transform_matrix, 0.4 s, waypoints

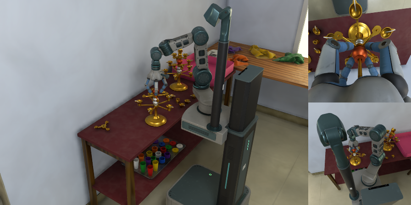R 416 90 239, 0 1 -100, 77 64 1, 50, tips 0 -35 157, 34 0 157, 0 34 157, -34 0 157. Base. Camera -709 1617 1273, 51 -69 -51, -80 -60 0
matrix: -0.639 0.770 0.002 0.416 0.770 0.639 0.007 0.090 0.004 0.006 -1.000 0.239; gripper: 0.050; thumb: 0.000 -0.035 0.157; index: 0.034 0.000 0.157; middle: 0.000 0.034 0.157; ring: -0.034 0.000 0.157
base: 0.000 0.000 0.000

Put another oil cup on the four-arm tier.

matrix: -0.639 0.769 0.002 0.416 0.769 0.639 0.007 0.090 0.004 0.006 -1.000 0.246; gripper: 0.054; thumb: 0.000 -0.037 0.158; index: 0.038 0.000 0.157; middle: 0.000 0.037 0.158; ring: -0.037 0.000 0.157
